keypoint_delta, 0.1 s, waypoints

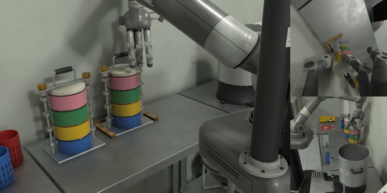R -35 306 1148, 1 100 -6, 8 -6 -99, 19, tips 0 -23 175, 30 94 176, 0 19 178, -30 94 176. Camera 559, -2 38 93, 100 4 0

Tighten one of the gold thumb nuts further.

R501499500499501504500500495t500498500i500500500m500502500r500500500
